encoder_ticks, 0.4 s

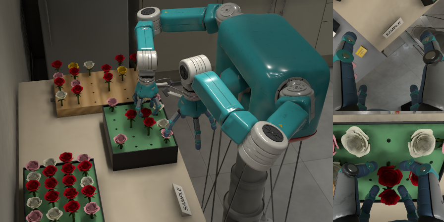R joints 68 46 -67 114 79 -91 37, 392 -149 109, 0 1 -100, 74 67 0, 53, tips 0 -33 123, 34 0 123, 0 34 123, -34 0 123. L joints 86 68 -55 123 -69 101 -13, 350 228 305, 0 0 -100, 0 -100 0, 126, tips 0 73 123, 73 0 123, 0 -73 123, -73 0 123. Torso joints 512. Base. Camera 752 1315 1259, -23 -76 -61, -96 26 3
2821,2571,1287,3343,2950,1013,2474,53,0,-33,123,34,0,123,0,34,123,-34,0,123,3028,2826,1424,3448,1260,3199,1896,126,0,73,123,73,0,123,0,-73,123,-73,0,123,512,0,0,2048

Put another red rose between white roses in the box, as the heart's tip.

2830,2681,1332,3361,3018,1001,2394,53,0,-33,123,34,0,123,0,34,123,-34,0,123,3028,2826,1424,3448,1260,3199,1896,126,0,73,123,73,0,123,0,-73,123,-73,0,123,512,0,0,2048
